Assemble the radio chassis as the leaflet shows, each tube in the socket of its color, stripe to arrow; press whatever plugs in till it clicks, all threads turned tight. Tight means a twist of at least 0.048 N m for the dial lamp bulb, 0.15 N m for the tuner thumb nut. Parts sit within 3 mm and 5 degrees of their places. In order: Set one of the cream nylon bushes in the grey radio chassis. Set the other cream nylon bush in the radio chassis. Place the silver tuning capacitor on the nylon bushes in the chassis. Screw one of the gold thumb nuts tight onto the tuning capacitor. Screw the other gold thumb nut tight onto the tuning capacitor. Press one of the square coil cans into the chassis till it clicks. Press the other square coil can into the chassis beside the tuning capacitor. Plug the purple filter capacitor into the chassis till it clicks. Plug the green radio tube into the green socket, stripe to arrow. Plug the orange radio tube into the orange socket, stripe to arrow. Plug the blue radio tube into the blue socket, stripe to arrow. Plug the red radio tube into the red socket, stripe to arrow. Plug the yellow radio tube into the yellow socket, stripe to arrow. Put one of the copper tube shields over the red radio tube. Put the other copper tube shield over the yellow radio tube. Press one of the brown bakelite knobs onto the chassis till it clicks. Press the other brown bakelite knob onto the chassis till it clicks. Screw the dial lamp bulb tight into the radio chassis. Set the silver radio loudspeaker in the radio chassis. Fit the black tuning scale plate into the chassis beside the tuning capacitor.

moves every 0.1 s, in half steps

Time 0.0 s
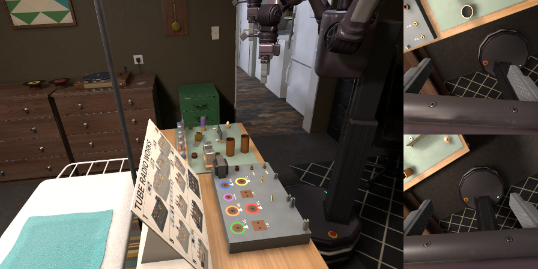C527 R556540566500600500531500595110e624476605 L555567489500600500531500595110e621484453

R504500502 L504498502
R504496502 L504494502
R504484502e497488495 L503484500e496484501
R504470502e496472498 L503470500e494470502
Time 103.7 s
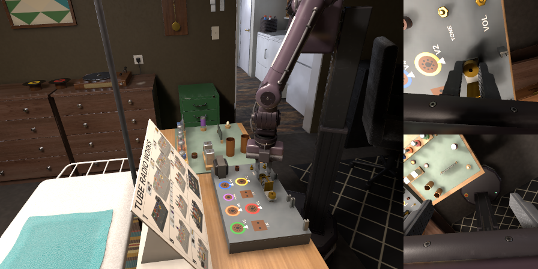C527 R515509559500600500538500593110e585446594 L543633424500600500594500465022e568492421

L503498500500614500500
L503498500500614500500
L503498500500612500500
L503498500500612500500
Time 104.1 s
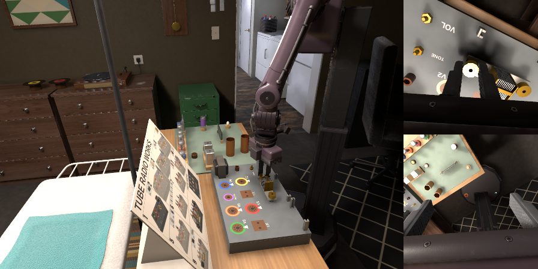C527 R515509559500600500538500593110e585446594 L543633424500600500534500406022e566492422

L503498500501612502500
L503498500501614502500e494502502
L503498500500614500500
L503498500500612500500
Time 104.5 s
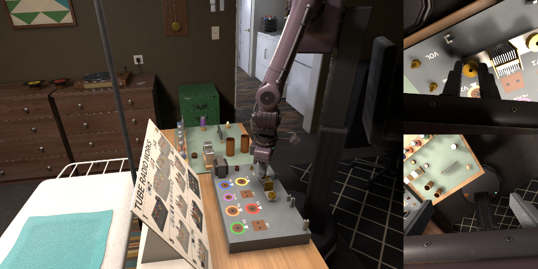C527 R515509559500600500538500593110e585446594 L543633424500600500450500413022e564491423

L503498500500612500500
L503498500500612500500
L503498500500614500500
L503498500500614500500e496502501
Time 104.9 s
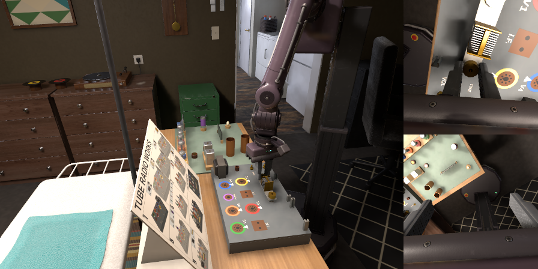C527 R515509559500600500538500593110e585446594 L543633424500600500402500481022e562490424

L503498500500588500500
L503498500500540500500
L503498500500510500500
hold
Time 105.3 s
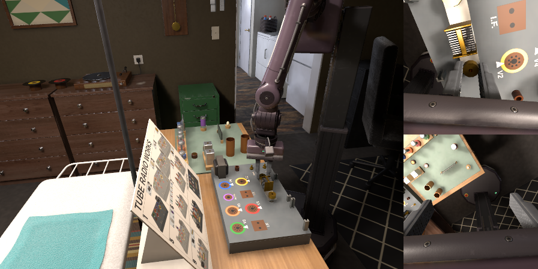C527 R515509559500600500538500593110e585446594 L543633424500600500402500521022e562490424

hold
L503496500500500500510
L503496500500500500508
hold
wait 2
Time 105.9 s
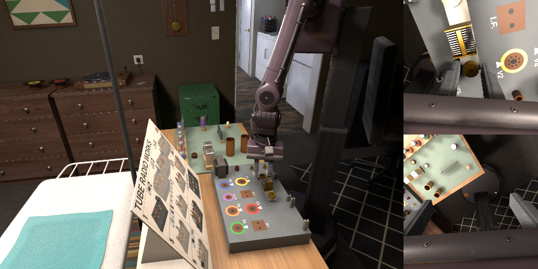C527 R515509559500600500538500593110e585446594 L543633424500600500402500521030e562490424

hold
L504500502500492500500
L504500502500476500500
L501498502500450500500
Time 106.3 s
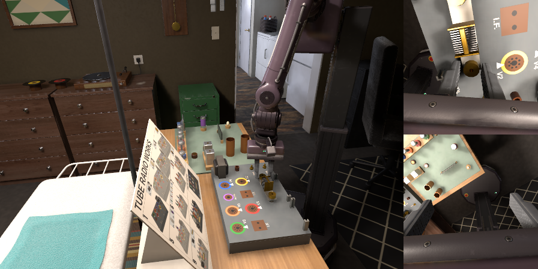C527 R515509559500600500538500593110e585446594 L543633424500600500401500513030e562490424

L501498502500418500500
L503498500500396500500
L503498500500390500500
L503498500500390500500
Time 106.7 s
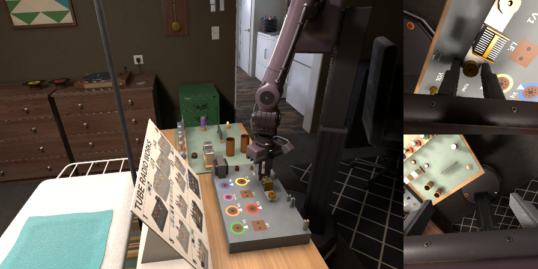C527 R515509559500600500538500593110e585446594 L543633424500600500417500444030e563490423

L501498502498390501500
L504498502499390498500e511510495
L504498502500390500500
L503498500498390501500
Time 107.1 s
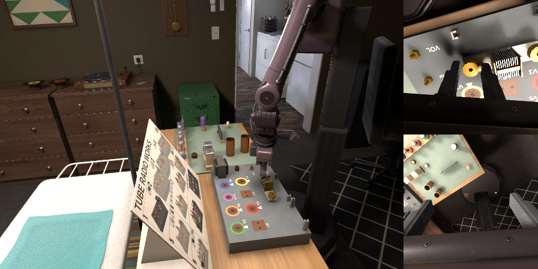C527 R515509559500600500538500593110e585446594 L543633424500600500487500401030e565491423

L503498500500388500500
L501498502500390500500
L501498502500390500500
L504498502500390500500e509510496
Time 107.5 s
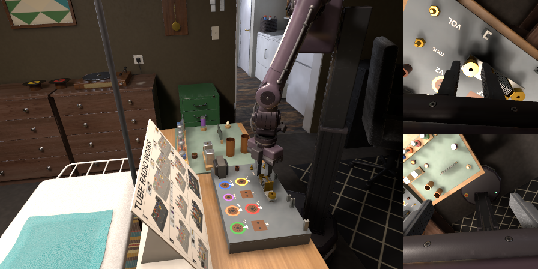C527 R515509559500600500538500593110e585446594 L543633424500600500565500424030e567492422

L503498500499390498500
L503498500500390500500
L503498500498390501500
L503498500500390500500
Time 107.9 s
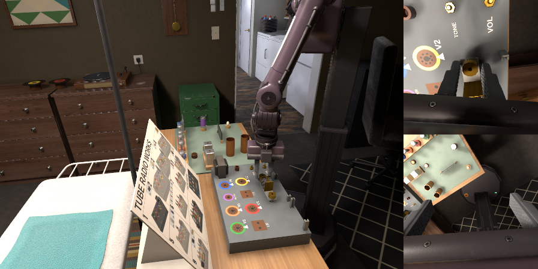C527 R515509559500600500538500593110e585446594 L543633424500600500600500498030e569492421

L501498502500390500500e514508495
L503498500499390498500
L502498503500390500500
L503498500500388500500
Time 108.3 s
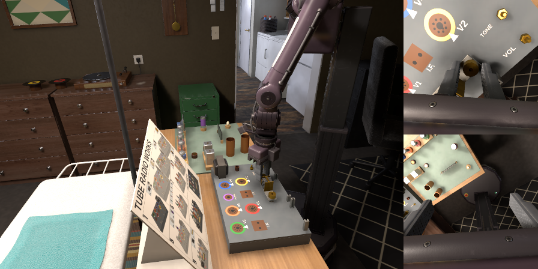C527 R515509559500600500538500593110e585446594 L543633424500600500568500573030e571493420

L503498500500388500500
L503498500500390500500
L503498500500390500500e512510496
L503498500500390500500
